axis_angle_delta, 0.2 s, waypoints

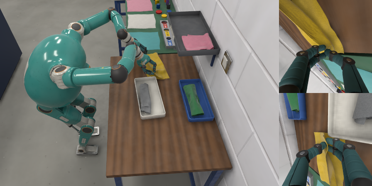R 604 -47 65, 59 -5 -81, -81 -11 -58, 0, tips 0 -5 144, 12 8 146, -12 7 145. L 562 174 46, 65 5 -76, -66 53 -53, 0, tips 0 6 144, 12 -7 146, -12 -4 145. Base. Camera 451 -1133 1045, 4 68 -74, 100 -6 -1

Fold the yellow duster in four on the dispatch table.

right position: -0.5 -0.2 -0.5; rotation: -0.28 0.70 0.65 0.3; thumb: 0.0 0.5 -0.2; index: 0.0 -0.5 -0.2; middle: 0.0 -0.5 -0.2
left position: -0.6 -0.1 -0.8; rotation: -0.76 0.64 -0.02 0.6; thumb: 0.0 -0.3 -0.1; index: 0.0 0.4 -0.2; middle: 0.0 0.2 -0.1
base: 0.0 0.0 0.0
